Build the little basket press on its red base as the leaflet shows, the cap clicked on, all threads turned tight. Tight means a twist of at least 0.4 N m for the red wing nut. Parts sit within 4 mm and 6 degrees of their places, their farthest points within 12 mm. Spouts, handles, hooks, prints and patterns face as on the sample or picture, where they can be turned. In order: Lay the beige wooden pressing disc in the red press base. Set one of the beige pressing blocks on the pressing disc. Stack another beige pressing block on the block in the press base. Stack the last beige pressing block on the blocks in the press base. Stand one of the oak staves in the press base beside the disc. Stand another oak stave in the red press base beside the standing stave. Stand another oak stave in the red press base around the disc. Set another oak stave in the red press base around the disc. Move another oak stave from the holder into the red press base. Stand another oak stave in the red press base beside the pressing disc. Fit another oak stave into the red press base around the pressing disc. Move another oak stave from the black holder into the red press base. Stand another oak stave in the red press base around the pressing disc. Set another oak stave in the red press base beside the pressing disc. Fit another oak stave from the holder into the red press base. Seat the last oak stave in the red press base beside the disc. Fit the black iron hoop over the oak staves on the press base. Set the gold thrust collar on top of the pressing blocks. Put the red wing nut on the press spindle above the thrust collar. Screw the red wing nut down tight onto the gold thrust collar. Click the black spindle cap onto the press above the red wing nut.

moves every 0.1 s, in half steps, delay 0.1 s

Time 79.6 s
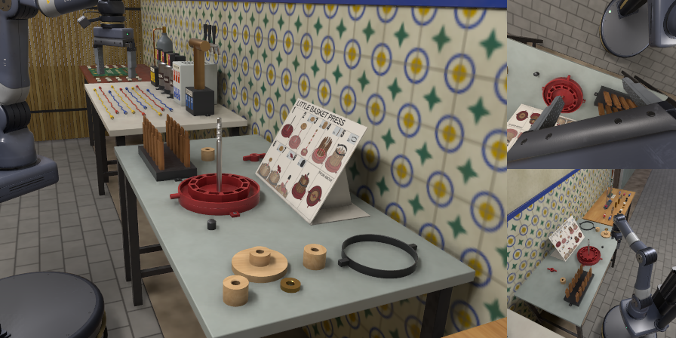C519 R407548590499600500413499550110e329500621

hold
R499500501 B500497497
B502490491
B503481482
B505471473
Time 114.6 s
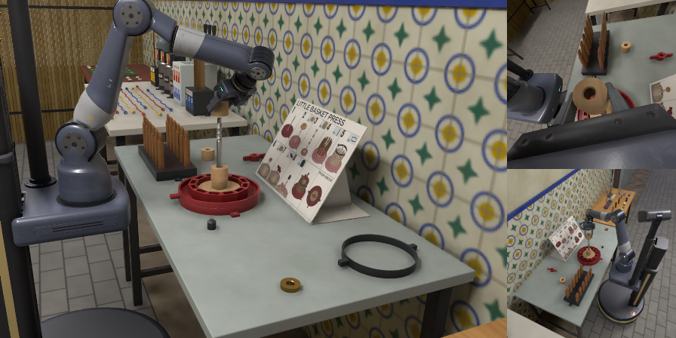C519 R479572598448564557574501567052e429505564

hold
R497510497501500499500
R499524496
R500534497
R499542499
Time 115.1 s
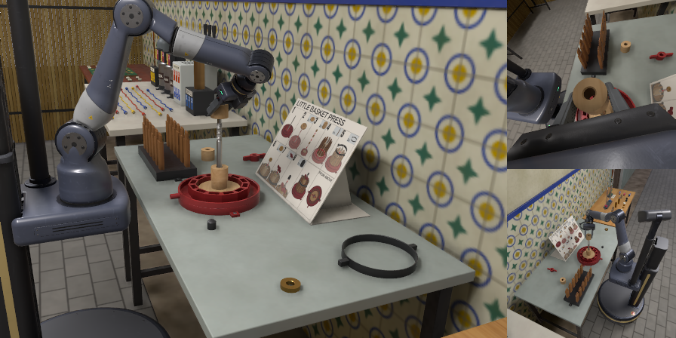C519 R479575598448564557574500567052e431506564

R499556499
R499572499
R499582499
R499586499
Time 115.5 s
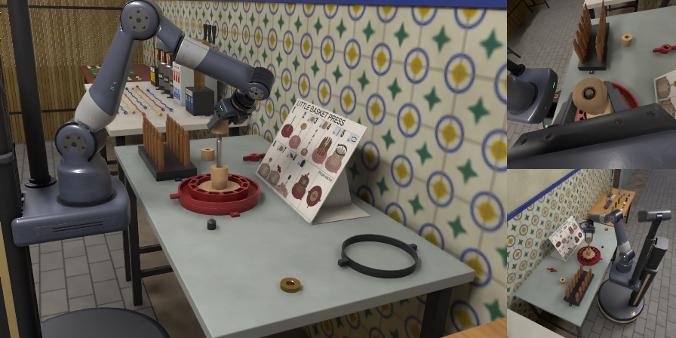C519 R479589598448564557574500567052e436510564

R500586500
R500576500
R499558499
R499540499
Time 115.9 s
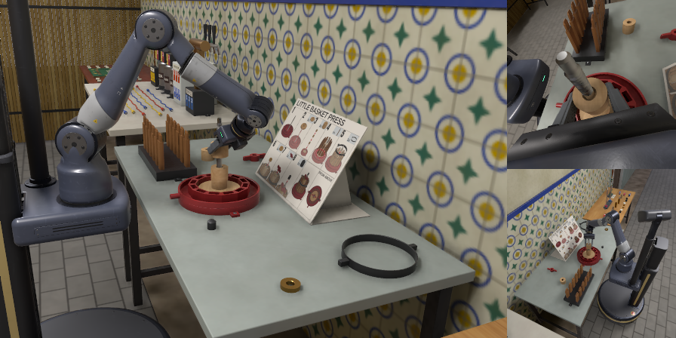C519 R479607598448564557574500567052e445515564

R499526499
R499516499
R499508499
hold
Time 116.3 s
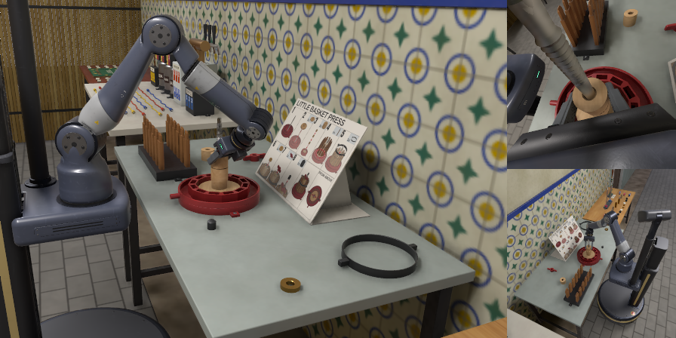C519 R478612598448564557574500567052e446517564

hold
R500500500500500500520
hold
hold
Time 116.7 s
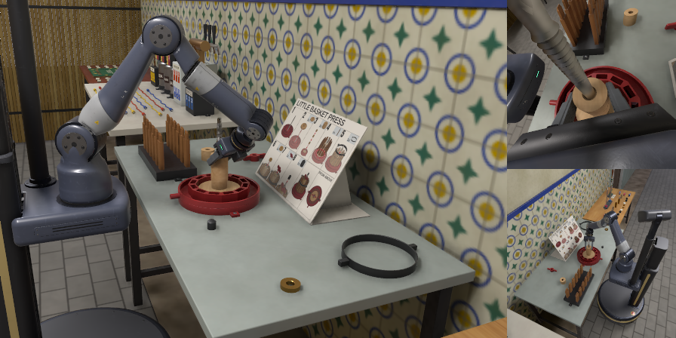C519 R479613598448564557574500567063e447517564

R497498500
R502492496
R510482488
R523466478
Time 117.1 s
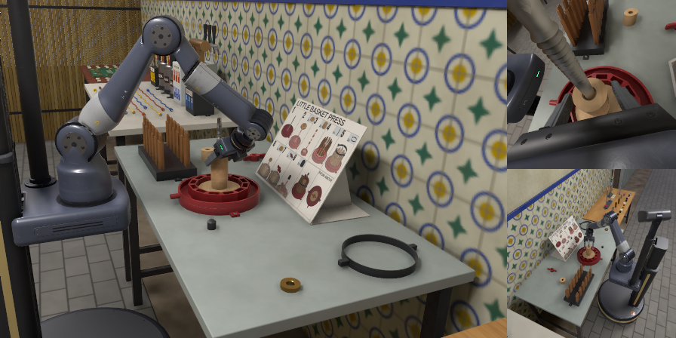C519 R479612597448564557574500567072e447517564

R539452474
R557452490
R572464520
R569482553500500500507
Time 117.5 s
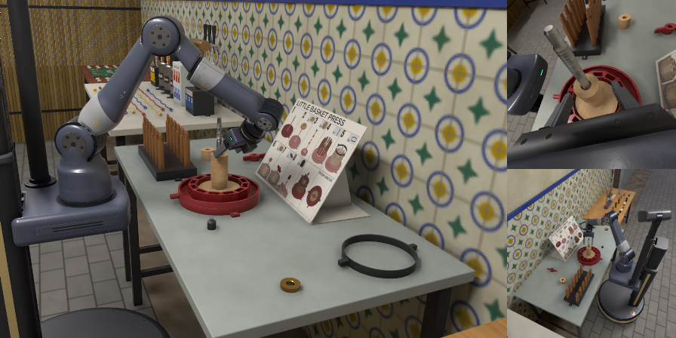C519 R490603594448564557574500567072e450520563

R553502576
R533516590
R512526596
R495530599
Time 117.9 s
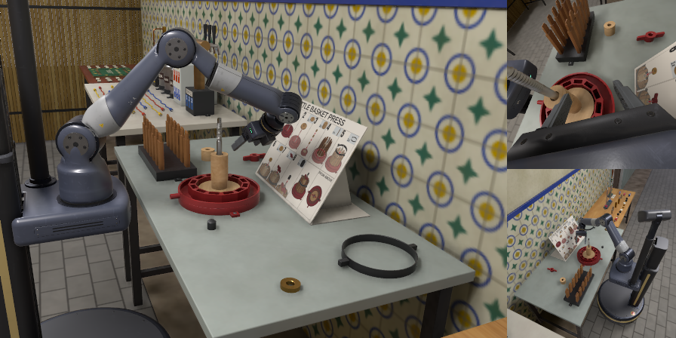C519 R500604611448564556574500568079e456527572

R483534599
R475532593
R468532591
R464530592
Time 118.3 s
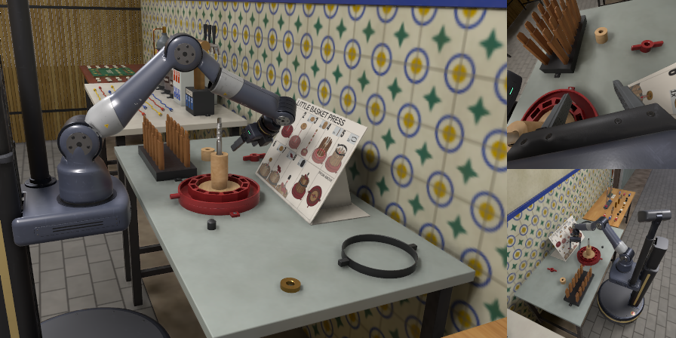C519 R496611632448564556574500567079e456529583

R461528592
R458524589
R455522589
R452518589
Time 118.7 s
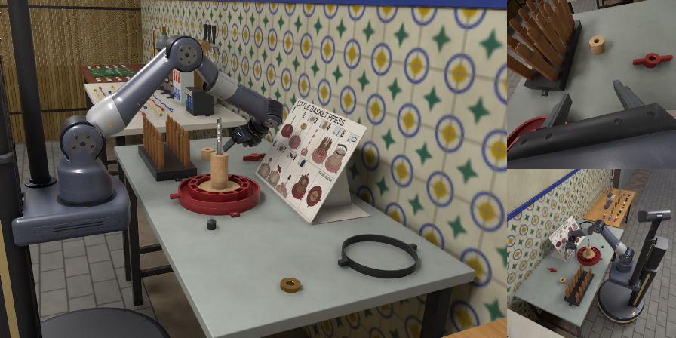C519 R488618653448564556574500567079e454531594

R450516589
R448514585
R447514584
R446514585
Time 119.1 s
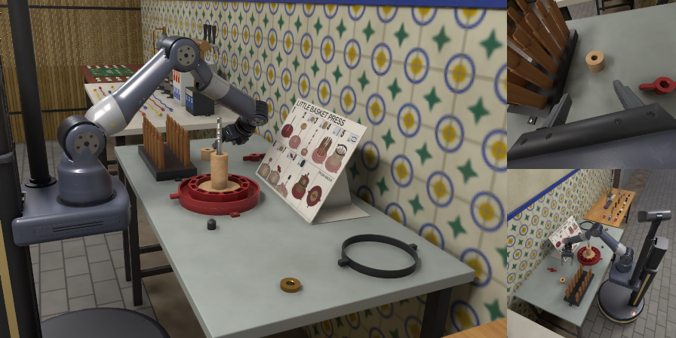C519 R477622673448565556574500567079e449533605

R446514585
R450514578
R457514565
R468512547
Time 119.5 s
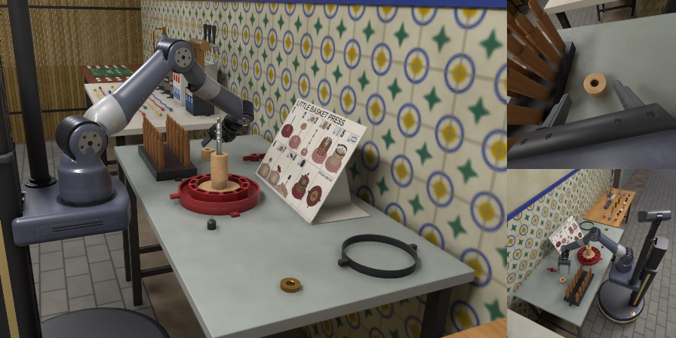C519 R466625691448565556574500568079e444536615

R478510529
R490506512
R496502501
hold
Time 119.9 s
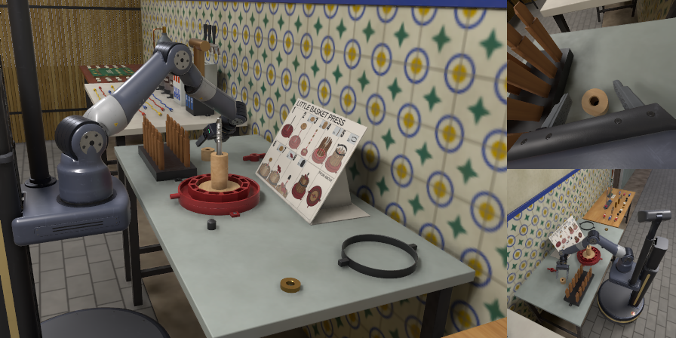C519 R462628697449565556574500567079e443538617

hold
hold
R499510499
R499526499
R499542499
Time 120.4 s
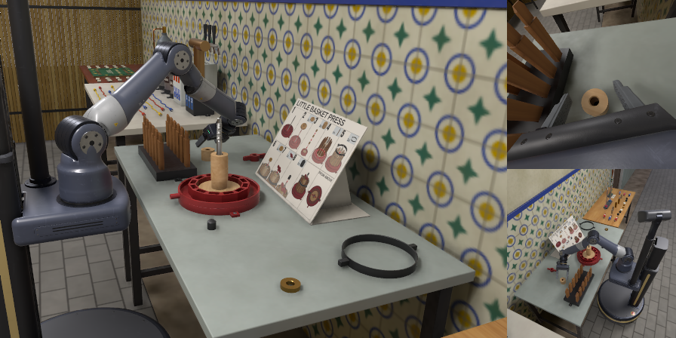C519 R461630697449565556574500567079e444539618

R499546499500500500485
R499540499
R499524499
R499510496
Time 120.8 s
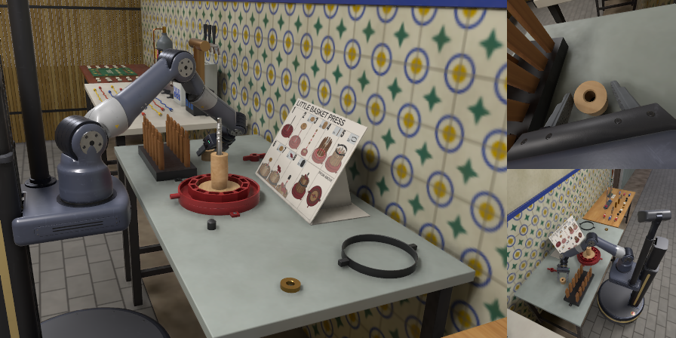C519 R461639697448565556574500567064e446544620

hold
hold
R499496499500500500482
hold
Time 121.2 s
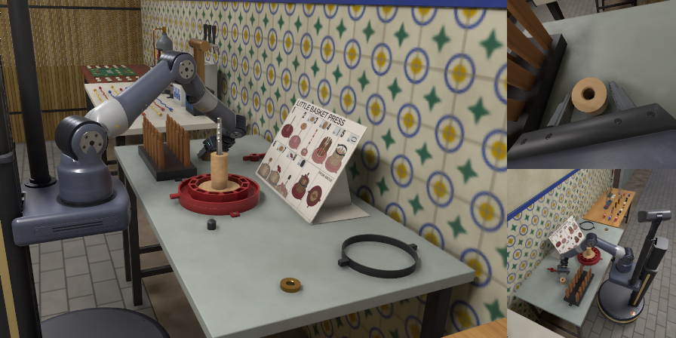C519 R461640697448565556574500567064e446545620

hold
hold
R500496497
R500484497500500500492
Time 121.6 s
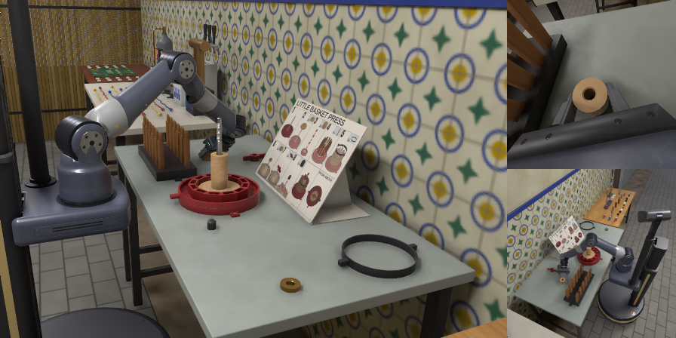C519 R461640697448565556574500567052e446544620

R500466494
R502444476
R507428455
R513426435
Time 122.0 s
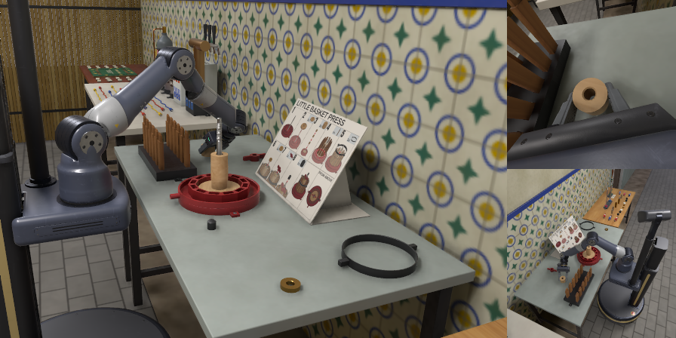C519 R462631693449565556574500567052e444536615

R513432421
R515438417
R513440415
R515440414
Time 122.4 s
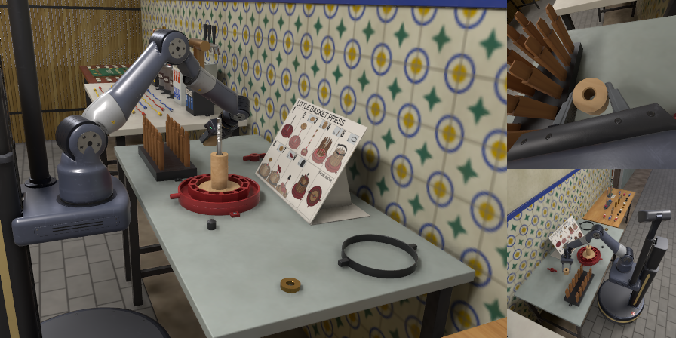C519 R465617677449565557574500567052e441524603

R515440414
R513440415
R513438415
R515436417
